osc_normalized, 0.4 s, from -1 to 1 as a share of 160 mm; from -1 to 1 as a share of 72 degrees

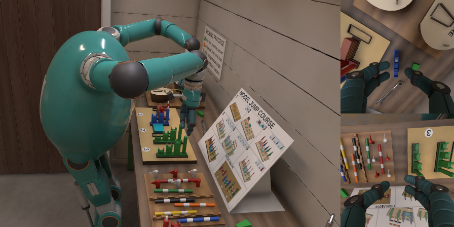R 314 -337 186, 0 0 -100, 0 100 0, 28, tips 0 -23 146, 12 22 146, -12 22 147. L 424 155 123, 0 -1 -100, 88 47 0, 28, tips 0 23 145, 12 -22 147, -12 -22 147. Base. Camera 59 -1272 685, 18 89 -42, 98 -16 9

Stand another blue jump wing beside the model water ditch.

[0.000, 0.000, 0.000, 0.000, 0.000, 0.000, 0.55, 0.000, 0.000, 0.000, 0.000, 0.000, 0.000, 0.000, 0.000, 0.000, -0.008, 0.010, -0.330, 0.000, 0.000, 0.008, 0.57, 0.000, 0.000, 0.000, 0.000, 0.000, 0.000, 0.000, 0.000, 0.000, 0.000, 0.000, 0.000]
